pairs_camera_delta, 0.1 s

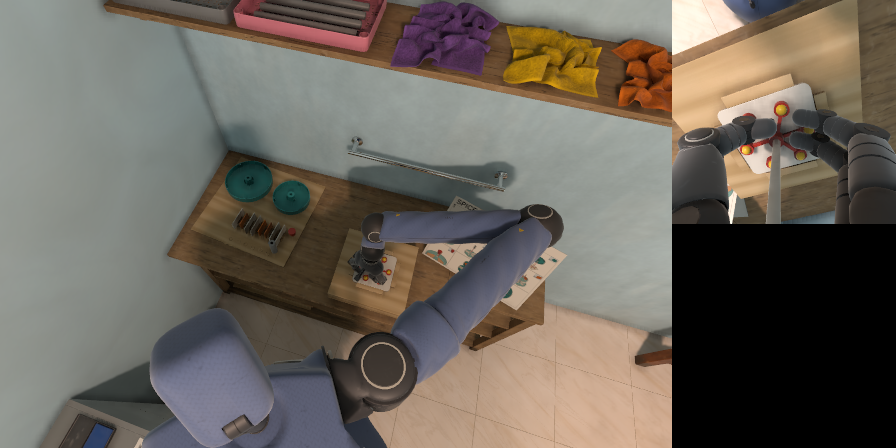R 119 189 1346, 1 42 91, -77 -57 27, 16, tips 0 -20 158, 15 19 160, -15 18 160. Base. Camera 1371, 0 -48 -88

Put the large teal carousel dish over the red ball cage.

position x=-28 y=-26 z=-21 rotation rx=+1.4 ry=-3.0 rz=-8.6 grip=+1 thumb thumb_x=+0 thumb_y=+0 thumb_z=+0 index index_x=+0 index_y=+0 index_z=+0 middle middle_x=+0 middle_y=+0 middle_z=+0 | base forward=+0 left=+0 turn_left=+0.0
